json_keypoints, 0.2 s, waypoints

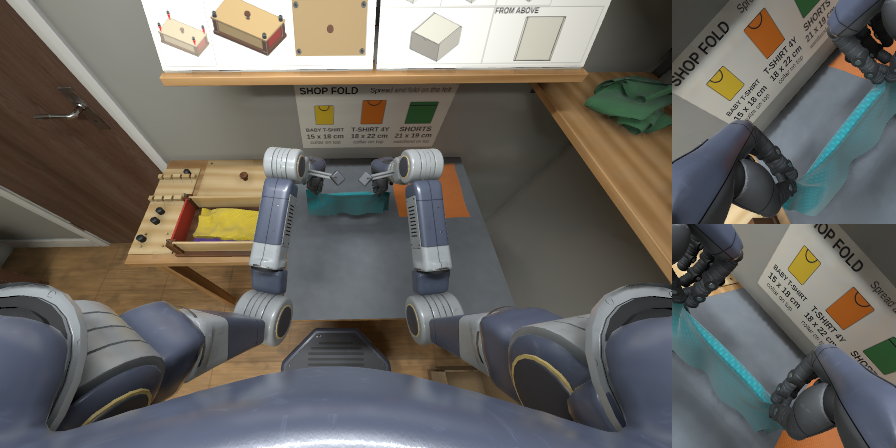R 544 -121 158, 0 0 -100, 96 27 0, 0, tips 16 32 124, 21 46 124, 7 44 124, -13 47 122, -28 49 109. L 546 54 157, 0 0 -100, -96 28 0, 0, tips 14 -34 123, 21 -45 124, 6 -44 124, -13 -47 122, -27 -49 109. Base. Head 0 60. Camera 100 0 725, 50 0 -87, 0 -100 0
{"right": {"points": [543.8, -120.9, 277.5, 534.2, -123.5, 157.5, 553.5, -118.1, 157.5], "thumb": [15.8, 32.0, 124.1], "index": [20.7, 45.6, 124.0], "middle": [6.6, 44.1, 124.0], "ring": [-12.8, 46.7, 121.8], "little": [-27.8, 48.6, 109.3]}, "left": {"points": [546.2, 54.6, 277.4, 536.3, 56.8, 157.4, 555.5, 51.2, 157.4], "thumb": [13.6, -33.9, 123.0], "index": [21.4, -45.1, 123.9], "middle": [6.3, -43.9, 123.8], "ring": [-12.9, -47.0, 122.0], "little": [-27.3, -48.7, 109.4]}, "base": [0.0, 0.0, 0.000], "head": [0.001, 1.048]}

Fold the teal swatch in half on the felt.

{"right": {"points": [517.3, -121.1, 272.4, 507.4, -123.8, 152.5, 526.6, -118.4, 152.4], "thumb": [19.0, 67.0, 107.1], "index": [18.5, 27.5, 115.1], "middle": [4.8, 37.1, 119.9], "ring": [-12.7, 47.4, 121.7], "little": [-27.7, 48.5, 109.3]}, "left": {"points": [518.2, 54.6, 273.5, 510.9, 56.2, 153.3, 530.1, 50.6, 153.8], "thumb": [19.1, -64.4, 108.9], "index": [18.8, -28.4, 115.3], "middle": [5.0, -37.3, 119.3], "ring": [-12.8, -47.4, 121.6], "little": [-27.9, -49.9, 109.2]}, "base": [0.1, -0.2, 0.000]}
